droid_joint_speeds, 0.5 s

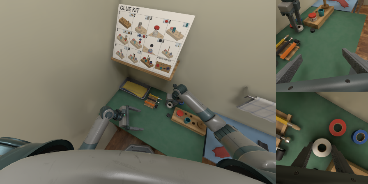R joints 27 32 -44 96 37 -91 44, 564 -245 23, 10 -1 -99, -6 -100 0, 57. L joints -10 14 -17 128 50 -82 -49, 364 14 119, 15 -75 -65, -98 -19 0, 127. Torso joints 855. Base. Head 6 54. Camera 126 6 800, 58 6 -81, 10 -100 0

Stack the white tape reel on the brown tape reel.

[0.01, 0.10, 0.11, 0.17, 0.09, -0.15, 0.10, 0.58, 0.00, 0.00, 0.00, 0.00, 0.00, 0.00, 0.00, 0.01, 0.000, 0.000, 0.000, 0.000, 0.00, 0.00]
